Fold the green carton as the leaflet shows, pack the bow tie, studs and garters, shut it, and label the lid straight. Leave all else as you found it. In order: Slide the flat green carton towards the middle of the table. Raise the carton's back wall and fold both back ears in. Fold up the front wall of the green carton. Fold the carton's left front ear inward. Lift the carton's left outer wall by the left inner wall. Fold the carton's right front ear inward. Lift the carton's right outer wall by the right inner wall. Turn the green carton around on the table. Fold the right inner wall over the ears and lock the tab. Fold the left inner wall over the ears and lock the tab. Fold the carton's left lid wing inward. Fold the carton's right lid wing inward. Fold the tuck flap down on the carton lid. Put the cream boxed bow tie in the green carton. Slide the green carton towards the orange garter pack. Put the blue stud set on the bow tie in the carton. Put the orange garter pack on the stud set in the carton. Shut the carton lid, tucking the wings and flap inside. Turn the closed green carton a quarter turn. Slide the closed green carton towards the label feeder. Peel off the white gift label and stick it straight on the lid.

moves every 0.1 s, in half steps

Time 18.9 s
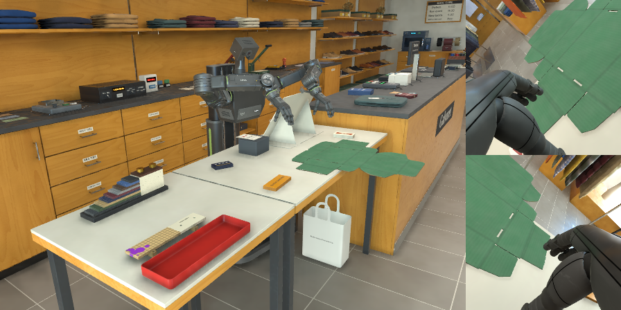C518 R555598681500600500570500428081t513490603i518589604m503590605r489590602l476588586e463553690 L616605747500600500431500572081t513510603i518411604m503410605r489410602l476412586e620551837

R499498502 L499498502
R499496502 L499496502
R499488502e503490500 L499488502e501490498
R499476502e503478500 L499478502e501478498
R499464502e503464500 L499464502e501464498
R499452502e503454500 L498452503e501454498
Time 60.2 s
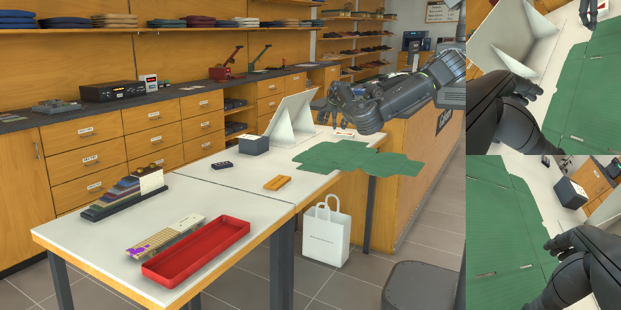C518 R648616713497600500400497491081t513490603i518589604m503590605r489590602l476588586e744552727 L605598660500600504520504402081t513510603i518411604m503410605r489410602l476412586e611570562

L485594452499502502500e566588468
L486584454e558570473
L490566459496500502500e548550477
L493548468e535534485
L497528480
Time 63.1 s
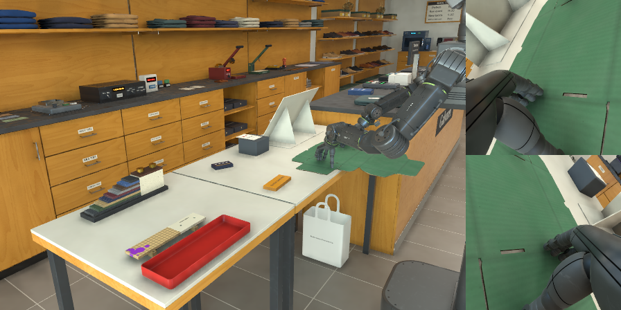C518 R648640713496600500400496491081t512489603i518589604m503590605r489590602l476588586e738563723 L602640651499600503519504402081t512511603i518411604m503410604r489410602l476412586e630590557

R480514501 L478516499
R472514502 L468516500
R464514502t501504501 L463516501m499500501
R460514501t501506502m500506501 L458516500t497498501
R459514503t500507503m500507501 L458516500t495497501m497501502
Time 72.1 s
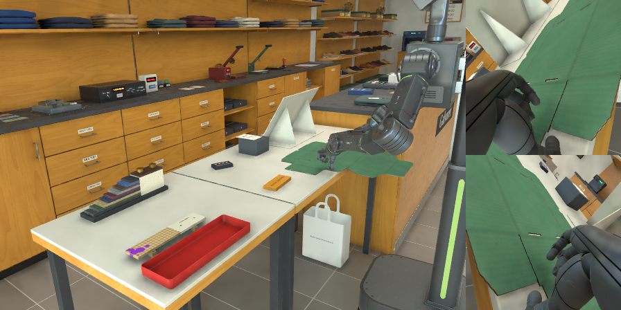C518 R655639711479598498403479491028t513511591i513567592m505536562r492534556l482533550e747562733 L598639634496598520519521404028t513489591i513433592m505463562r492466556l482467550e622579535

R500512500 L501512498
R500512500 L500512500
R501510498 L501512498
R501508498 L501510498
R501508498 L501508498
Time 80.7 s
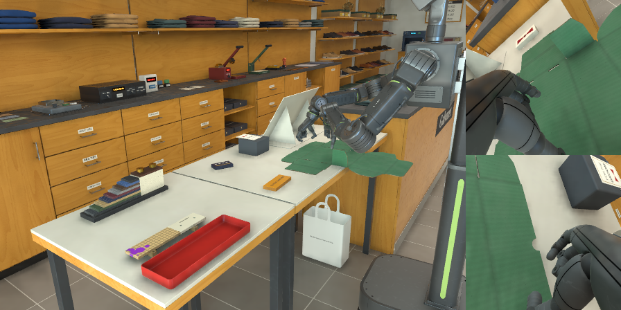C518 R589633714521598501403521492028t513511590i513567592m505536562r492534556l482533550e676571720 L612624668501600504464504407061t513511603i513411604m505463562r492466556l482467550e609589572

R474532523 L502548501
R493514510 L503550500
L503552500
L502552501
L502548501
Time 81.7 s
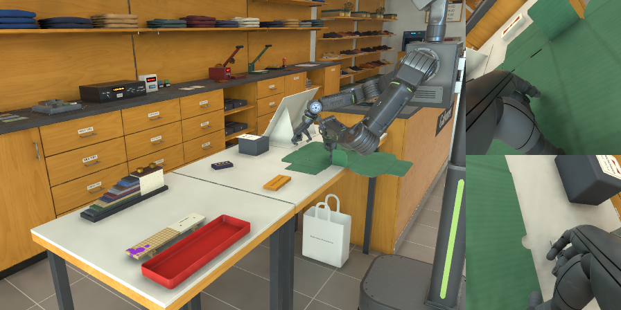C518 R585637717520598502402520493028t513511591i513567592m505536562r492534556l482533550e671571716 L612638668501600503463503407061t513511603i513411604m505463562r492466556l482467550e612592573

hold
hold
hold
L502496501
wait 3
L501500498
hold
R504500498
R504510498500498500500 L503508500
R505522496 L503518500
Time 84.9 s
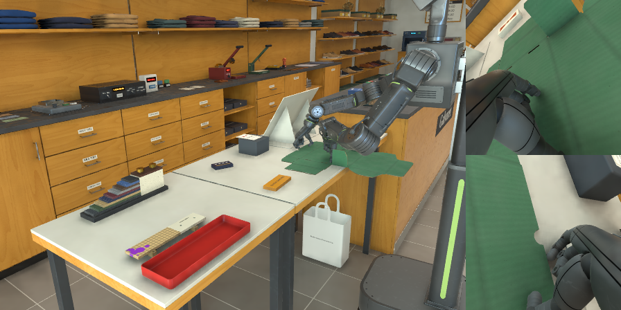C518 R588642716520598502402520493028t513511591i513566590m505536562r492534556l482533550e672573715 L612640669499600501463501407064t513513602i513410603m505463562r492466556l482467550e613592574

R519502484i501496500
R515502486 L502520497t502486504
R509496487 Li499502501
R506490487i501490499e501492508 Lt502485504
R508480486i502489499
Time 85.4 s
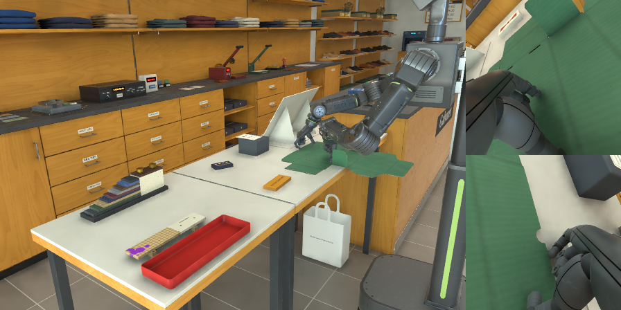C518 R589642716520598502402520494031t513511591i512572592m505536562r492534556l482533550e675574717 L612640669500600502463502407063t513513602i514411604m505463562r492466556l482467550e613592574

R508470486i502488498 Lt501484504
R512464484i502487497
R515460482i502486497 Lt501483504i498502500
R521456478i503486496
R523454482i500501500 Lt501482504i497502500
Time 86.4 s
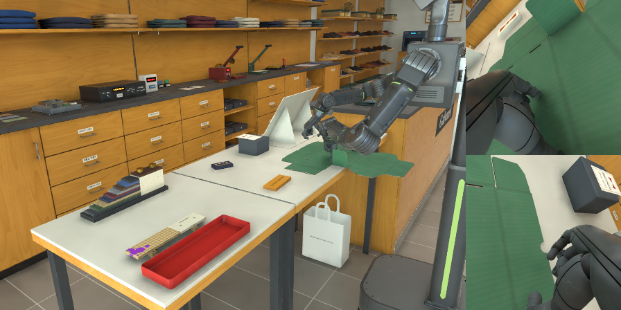C518 R598627708520598502402520492029t513511591i513567591m505536562r492534556l482533550e684571726 L612640669500600502463501407063t512512603i513411604m505463562r492466556l482467550e613592575

R552496461 Lt502480505i497501500
R556512459
R554526458
R547536465
R537540472 Lt502480504
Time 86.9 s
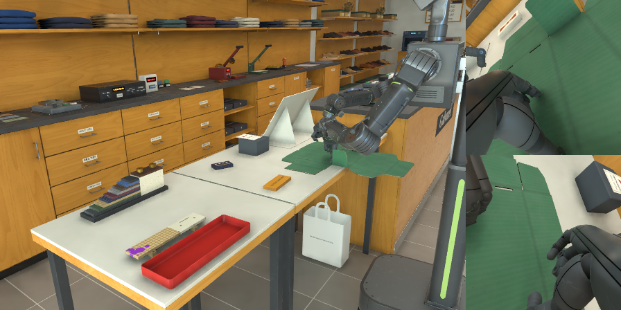C518 R609630700520598502402520492029t513511590i513568591m505536562r492534556l482533550e692574727 L612640669500600502463501407062t512511603i513411604m505463562r492466556l482467550e613592574

R524532483
R511514491
R500482500e499488509 Li498502500
R492450504e491474516
R489426509
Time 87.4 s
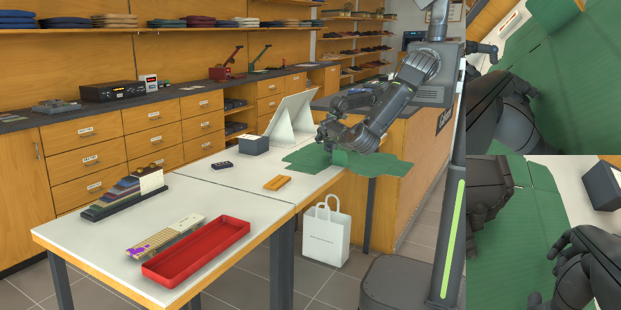C518 R611630698520598502402520492029t513511590i513568591m505536562r492534556l482533550e694574728 L612640669499600501463501407062t513512603i512411604m505463562r492466556l482467550e613592575

R488420514499500502500 Li498502500
R489430526499498509500 Lt502479504
R491448540497496518500
R493468559495492528500 Li498501499
R495486573494490537500 Li498500499
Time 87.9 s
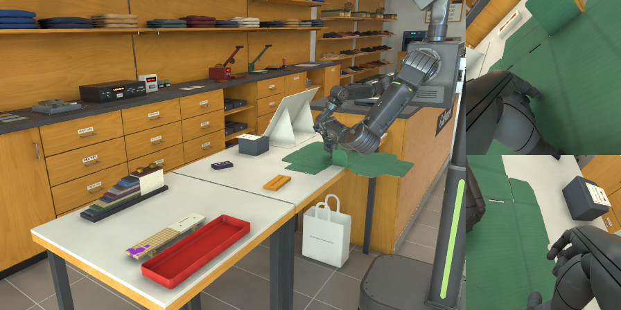C518 R609618704512599501401512490029t513511591i513568591m505536562r492534556l482533550e696569732 L612640669499600501463501407062t513512603i512411604m505463562r492466556l482467550e613592575

R498498579493490541500
R499502582492490546500
R497504584492488546500 Li499499499
R497504584492488546500
R497504584492488546500 Lt502480504i499498498
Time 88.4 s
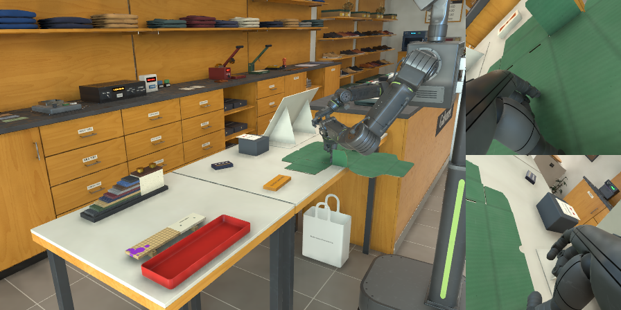C518 R608617719483598495403483482029t513511590i513568591m505536562r492534556l482533550e710568736 L612640669499600501463501407062t513512603i513411604m505463562r492466556l482467550e613592575

R499504585493490544500 Lt501481504
R497504588493492544500 Lt501482504i498498498
R496504585495492543500
R495502563496496534500 Lt501483504i498497498
R497502535
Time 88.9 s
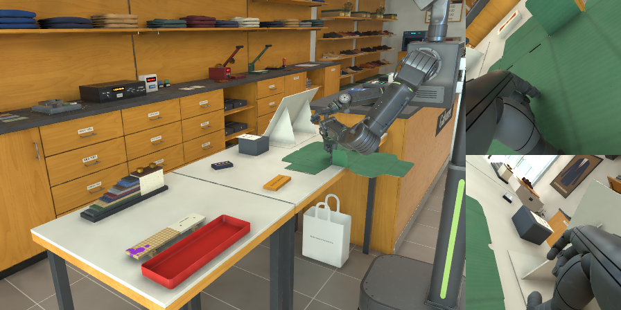C518 R607618734459591489412458478029t513511590i513568591m505536562r492534556l482533550e715572734 L612640669499600501463501407063t513512603i513411604m505463562r492466556l482467550e613592575

Lt501484504
hold
Li499496498
hold
R490506490501500491500 L501522498501500498500
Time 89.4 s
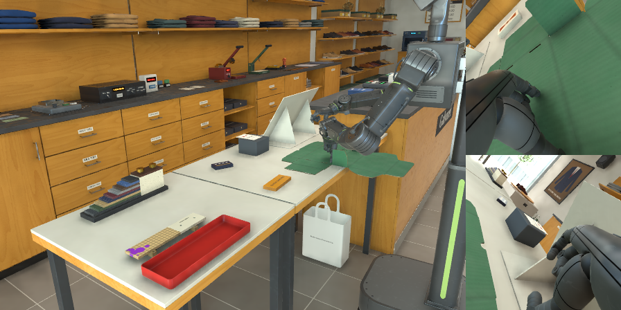C518 R606618737453588488415452478029t513511590i513568591m505536562r492534556l482533550e715574733 L612640669499600501463501407063t513512603i513410603m505463562r492466556l482467550e613592575

R477512474502504477500 L500522500496500499500
R462520461504510463500 L500522500494500501500i498496498
R455524453507512456500 Li499496498
R452526454509514453500 L500522500497498500500i499497498
R451526456509514453500 Li499498498
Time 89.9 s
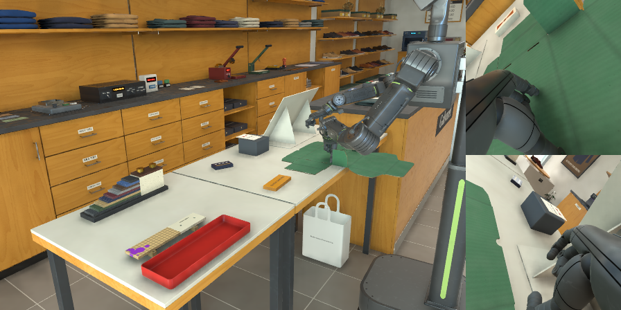C518 R600622729476597493405475481029t513511590i513568591m505536562r492534556l482533550e705567736 L612640668499600499463498407062t513510603i513408602m505463562r492466556l482467550e612592576

R451526456510516451500 Li499499499
R451526456510516451500 Lt501486503
R451528456509516453500 Li499499499
R452530457509516453500 Li499499499
R458538463507514459500 Lt501486503i499500499
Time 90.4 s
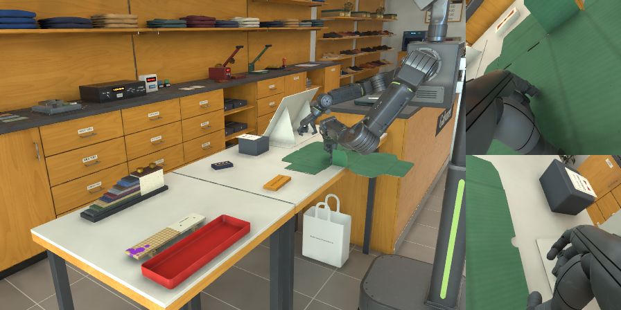C518 R591628720508600500401508491029t513511590i513568591m505536562r492534556l482533550e684564730 L612640668499600499463498407062t513510603i513408603m505463562r492466556l482467550e612592576

R465548473506510467500
R475558483504506481500 Li499500499
R485564494502502490500 Li499500499
R493560500 Li499500499
R499550502 Lt501487503
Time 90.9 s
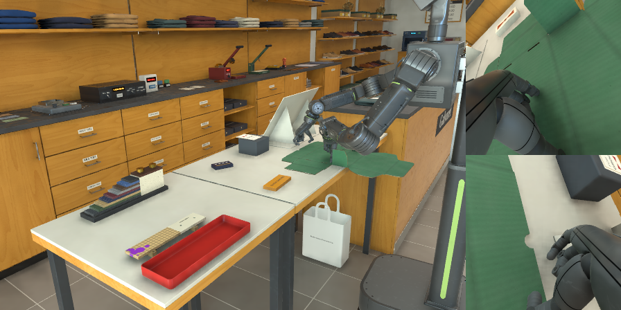C518 R588639717521598502402521495029t513511591i513568591m505536562r492534556l482533550e672567719 L612640668499600499463499407062t513511603i513408603m505463562r492466556l482467550e612592576

R502536501 Li499500499
Lt501488503
Li499500499
Lt501489502i499500499
Li499500499
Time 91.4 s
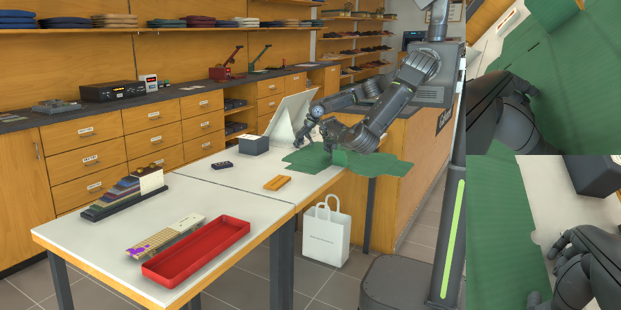C518 R588642717520598502402520495029t513511590i513567591m505536562r492534556l482533550e671569717 L612640668499600499463499407063t513511603i513409603m505463562r492466556l482467550e612592576

Li499500500
hold
Li499501500
Li499502500
hold
Li499502500
R504504498 Li499502500
R509506494i500501501 Li499502500
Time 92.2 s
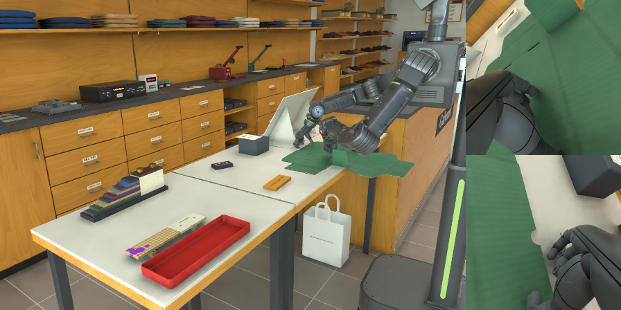C518 R588642717520598502402520495029t513511590i513567591m505536562r492534556l482533550e671569717 L612640668499600499463499407062t513511603i513409603m505463562r492466556l482467550e612592576

R514506490 Lt500490503i499502500
R517506490 Li499502500
R518506488498500499500e514498515 Li499502500
R518506488
Li499501500
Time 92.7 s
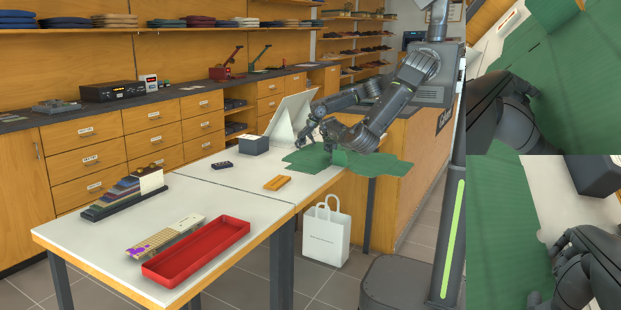C518 R590642716519598502402519496031t513511590i512573591m505536562r492534556l482533550e674569720 L612640669499600500463499407063t513512603i513410603m505463562r492466556l482467550e612592575

Ri500495501 Lt501488503
Ri501493501
Ri501491500 Li499500499
Ri501490500
Ri502489500 Lt500488503
Ri502488500 Li499500499
Ri502487499 Li499500499
Ri502486499 Li499500499
Ri502485499 Li499500499
R507506490i502484498
R509504491
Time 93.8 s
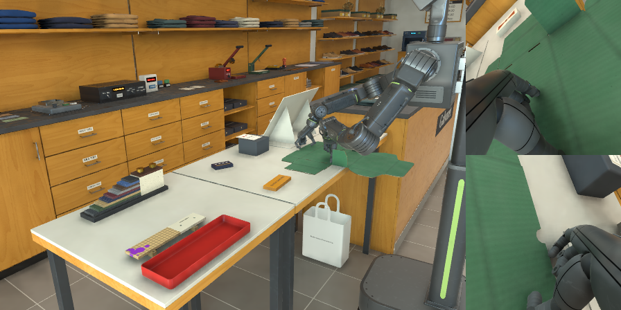C518 R590642716519598502402519496031t513511590i512572592m505536562r492534556l482533550e674568721 L612640669499600500463499407063t513512603i513410603m505463562r492466556l482467550e613592575

R510498490i503483497 Li499499499
R510494490
R510488490i503482496
R509480487i503483495 Li497499499
R510476485i503482495
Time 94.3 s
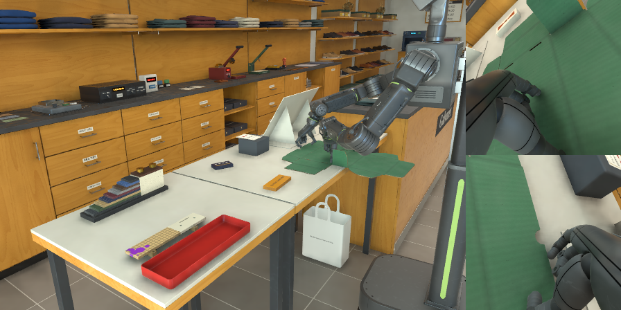C518 R591639716520598502402520497030t513511590i512570593m505536562r492534556l482533550e675568722 L612640669499600500463499407063t513512603i514409603m505463562r492466556l482467550e612592575

R512472484
R513476482i503482494 Lt499489503
R512484484 Li496499498
Ri503483493
Ri499506502 Lt499489502i495500498
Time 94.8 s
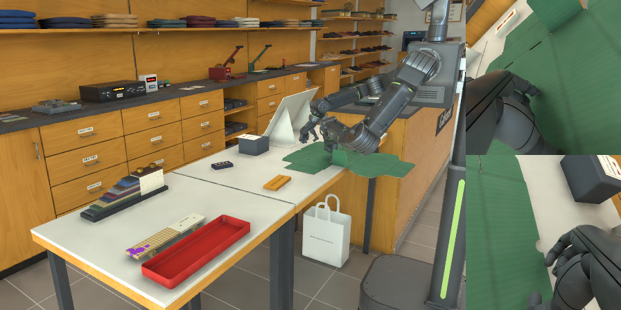C518 R593635713520598502402520495021t513511590i515553587m505536562r492534556l482533550e677566724 L613640668499600499463499407063t512511603i513408603m505463562r492466556l482467550e613592575

Ri498513504
Ri498513504
Ri499508502 Lt500489503
R499500502
R498502503 Li495501499
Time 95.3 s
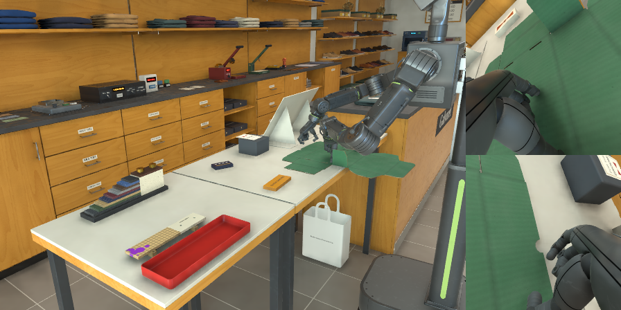C518 R593635713520598501402520495029t513511590i513567592m505536562r492534556l482533550e677566724 L613640668499600499463499407063t512511603i513408603m505463562r492466556l482467550e612592576

R494502505 Li495501499
Lt500490502i495501499
Li495501499
Li495501499
Lt501490503i495501499
Li495501499
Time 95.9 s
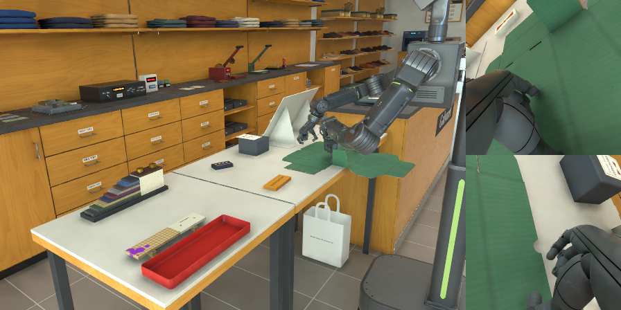C518 R592636714520598502402520495029t513511590i513568592m505536562r492534556l482533550e676566724 L613640668499600499463499407063t512511603i513409603m505463562r492466556l482467550e612592576

Li495501499
R503490507500500503500 Li495501499
R508472513498498506500 Li495501499
R525466534498496516500 Li495501499
R546476557496494527500
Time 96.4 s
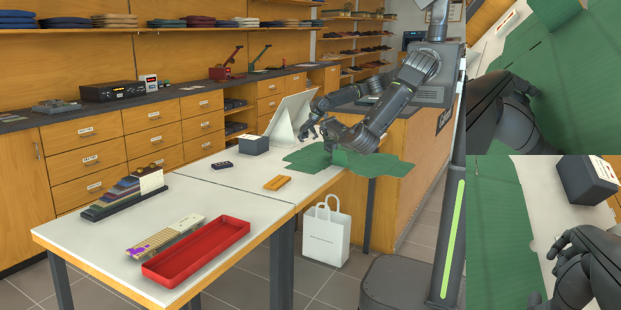C518 R593632715517599501402517494029t513511590i513568592m505536562r492534556l482533550e679565727 L613640668499600499462499407063t512511603i513409603m505463562r492466556l482467550e612592576

R564490579496492537500
R573498591495490543500e627500553
R576502593495490545500e625496544
R575508592495490543500
R566518583496494537500
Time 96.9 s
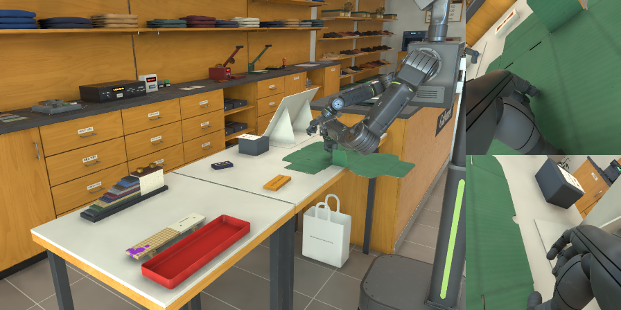C518 R605631730493600499401493488029t513511590i513568592m505536562r492534556l482533550e702565736 L613640669499600499462499407063t512511603i513409603m505463562r492466556l482467550e612592575

R554528572497496525500 Lt502490503
R541540556 Li495501499
R532548545
R523552531
R513550519 Li495501499
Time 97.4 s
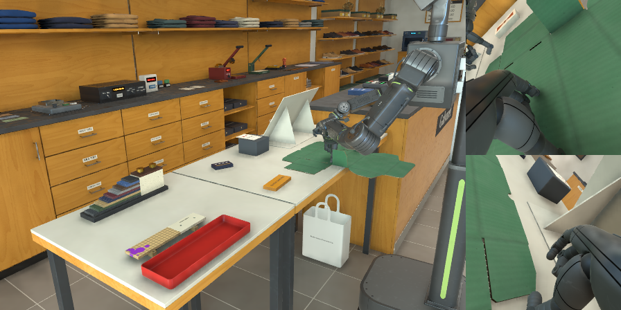C518 R615638742479598497403479486029t513511590i513568592m505536562r492534556l482533550e711569736 L613640669499600499462499407063t512511603i513409603m505463562r492466556l482467550e612592575

R501538506 Lt502489503i495501499
R492524494
R485512487
R483506483
R484506484 Li495501499
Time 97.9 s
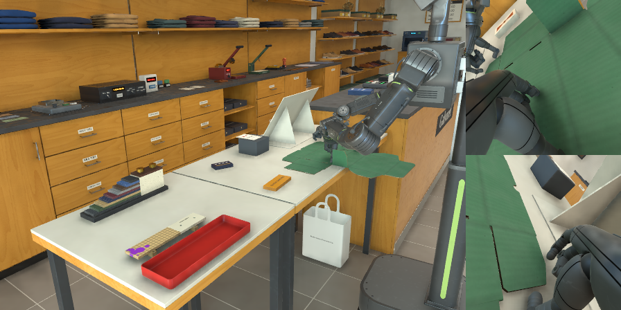C518 R614642742479598497403479486029t512511590i513568592m505536562r492534556l482533550e709572734 L613640668499600499462499407063t512511603i513409603m505463562r492466556l482467550e612592576

Rt501500500 Lt503489503i495501499
R492498494
R493486495t502500500 Li496501499
R495474494 Lt503488503
R493464493e505470518
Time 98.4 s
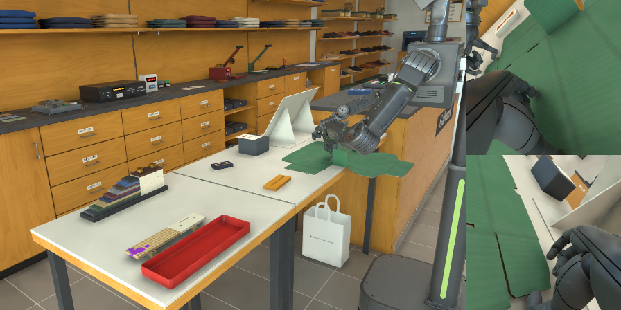C518 R613641740479598497403479486029t513511591i513568592m505536562r492534556l482533550e709571734 L612641669499600499463499407063t512511603i511409603m505463562r492466556l482467550e612592576

R491458489 Lt503488503i498500499
R486454485
R481452479 Lt503489503i499501500
R473450469
R466454459500500500500
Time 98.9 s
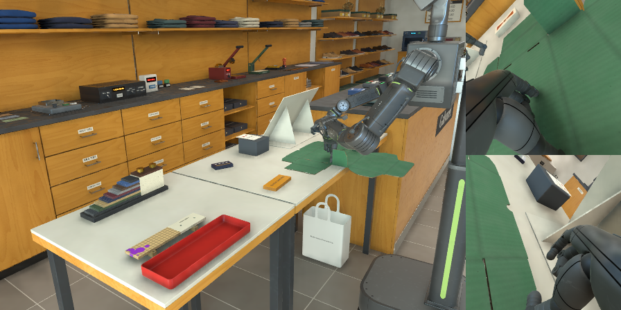C518 R610632737479598497403479486028t513511590i513568592m505536562r492534556l482533550e708565738 L612640669499600499463499407063t513511603i511409603m505463562r492466556l482467550e612592576

R458460451 Li499501500
R458480451
R462500456 Li500501500
R473512469
R484512481
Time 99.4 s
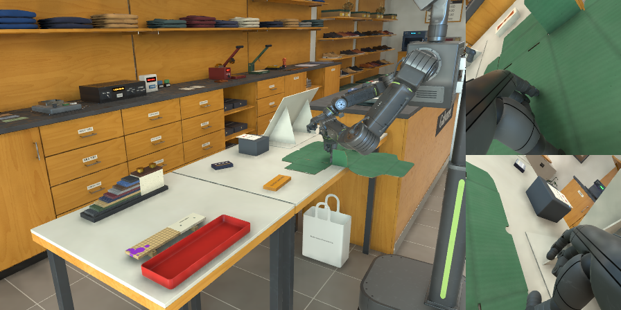C518 R603628728479598497403479486028t513511590i513568592m505536562r492534556l482533550e703565737 L612640669499600499463499407063t513511603i512409603m505463562r492466556l482467550e612592576

R493496493
R497474498
R500456500
R500446500
R502456501 Lt502490503
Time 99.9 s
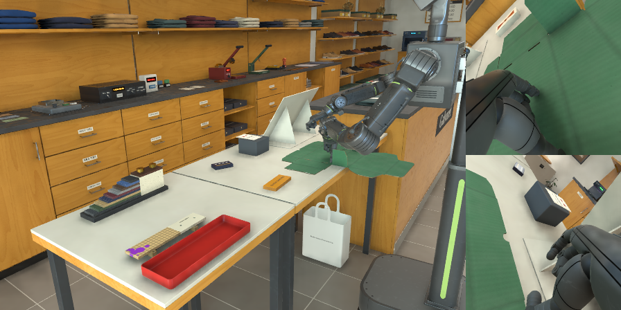C518 R602623727479598497403479486028t513511590i513568592m505536562r492534556l482533550e704564737 L612640669499600499463499407063t513511603i512409603m505463562r492466556l482467550e612592576

R500472500
Li500502500
Li500502500
Li500502500
R499500502
R503504507
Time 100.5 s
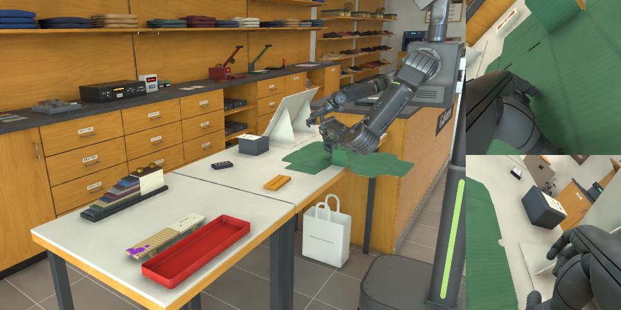C518 R602620727479598497403479486028t513511590i513568592m505536562r492534556l482533550e704562738 L612640669499600499463499407062t513511603i513409603m505463562r492466556l482467550e612592576

R519522525500498500500
R537542548 Lt501489503
R551558563500496500500
R552564566500496500500
R545564558
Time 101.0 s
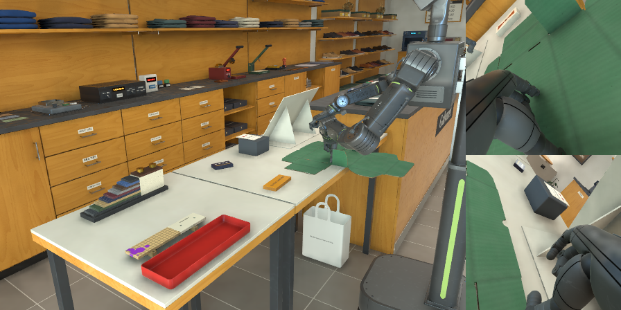C518 R607626734479598497404479484028t513511590i513568592m505536562r492534556l482533550e708563738 L612640669499600499463499407062t513511603i513409603m505463562r492466556l482467550e612592576

R535564547
R526564536
R520562527 Li499502500
R513556516 Li499502500
R505546506
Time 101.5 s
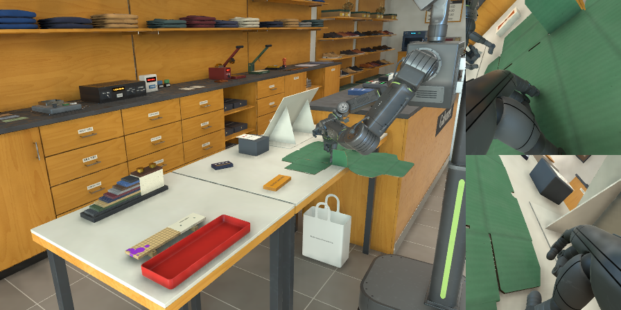C518 R614638742479598497404479483028t513511590i513568592m505536562r492534556l482533550e710570735 L612640669499600499463499407062t513511603i513409603m505463562r492466556l482467550e612592576

R495530497e487514491
R490516490e486504495
R486506485e486498500
R485504482e488498499 Li500502500
R487498484e493496503 Li500502500
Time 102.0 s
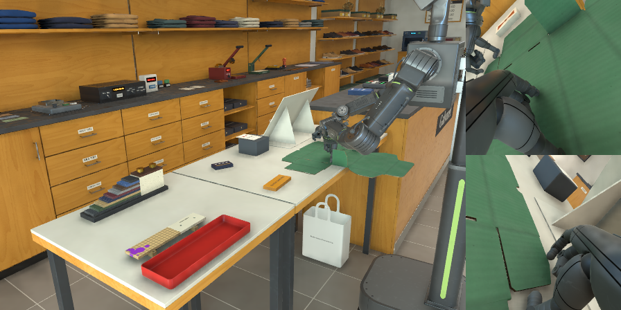C518 R613642741479598497404479483028t513511590i513568592m505536562r492534556l482533550e708571734 L612640669499600499463499407062t513511603i512409603m505463562r492466556l482467550e613592576

R489490485e497490505 Li500502500
R489478488t501500500e500484510 Li500502500
R488468486e501478513 Lt501490503
R487462484e501474516
R485460480t505501500e500472514
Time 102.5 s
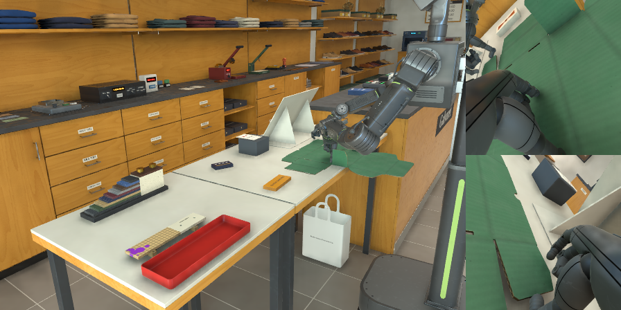C518 R611638739479598497404479483030t509510591i513568592m505536562r492534556l482533550e708568736 L612640669499600500463499407063t513511603i512409603m505463562r492466556l482467550e612592575

R483460476e498472513 Lt501489503i501501500
R483462476t507502499e495476511 Li501501500
R485474480e495484507
Rt509503499e495492504 Li502501500
R492496490t508502499 Li502500500
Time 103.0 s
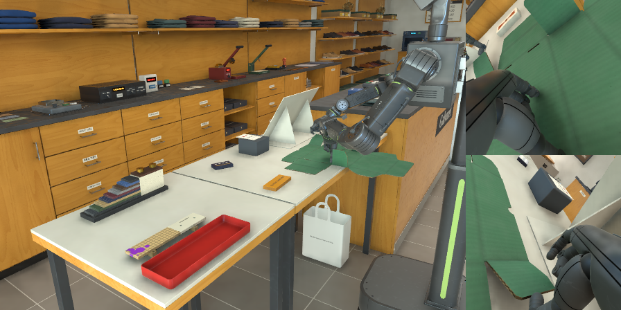C518 R609631737479598497404479483028t511511590i513568592m505536562r492534556l482533550e707564738 L612640669499600500464499407063t513512603i512409603m505463562r492466556l482467550e613592576

hold
Lt501488503
Rt507500500
Li502500500
R489498488
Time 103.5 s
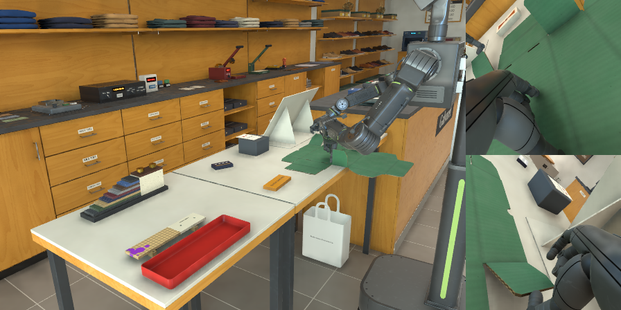C518 R609631736479598497404479483027t512512590i513568592m505536562r492534556l482533550e707563738 L612640669499600499464499407063t513511603i512409603m505463562r492466556l482467550e613592575

R481486479499498502500t508500500
R469478468 Li503500500
R461476458t507500499
R457486450 Lt502488503
R458492451500500500500
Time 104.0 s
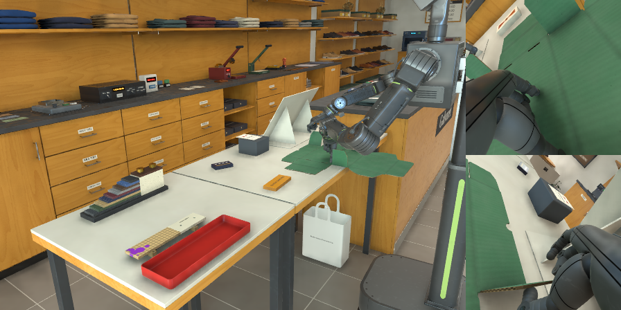C518 R604627731479598496404479482028t519512590i513568592m505536562r492534556l482533550e704562738 L612640669499600499464499407062t513511603i513409603m505463562r492466556l482467550e612592576

R463500455t502499500 Lt501488503i502501500
R470510459t498499500
R477514469t497499500
Rt496499500
R496494495t497499500 Lt500488503i501501500
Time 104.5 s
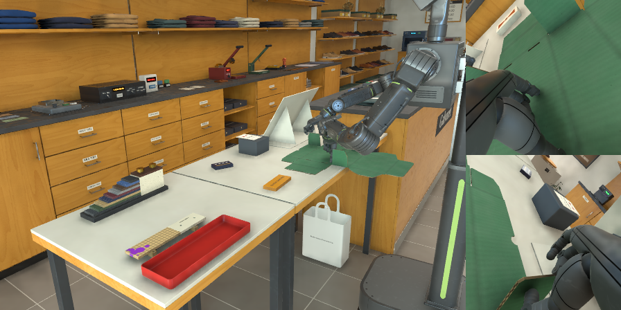C518 R598628723479598496404479482028t517511590i513568592m505536562r492534556l482533550e698564736 L612640669499600499464499407062t513511603i513408603m505463562r492466556l482467550e612592576

R502474504t497499500
R506456509 Li501502500
R508446510t498500500 Li501502500
R506454509 Li501502500
Li501502500
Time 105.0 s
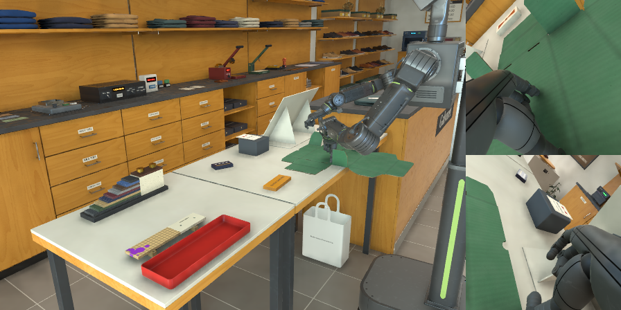C518 R599620725479598497404479482029t513510591i513568592m505536562r492534556l482533550e701561738 L612640669499600499464499407062t513511603i513409603m505463562r492466556l482467550e612592576

R502488501 Lt500489502i501502500
Rt500501500
hold
hold
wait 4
R514512508502506487500 Lt499490502
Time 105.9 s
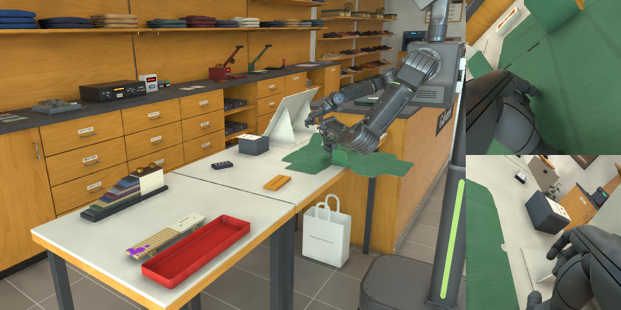C518 R600620725479598496404479482028t513511591i513568592m505536562r492534556l482533550e701561738 L612640669499600499464499407062t513511603i513409603m505463562r492466556l482467550e612592576

R527522514502512472500 Li501502500
R538528522503516461500e489484505 Li501503500
R542530524504518456500
R542532524505518455500
R540534526505518455500 Li502503501
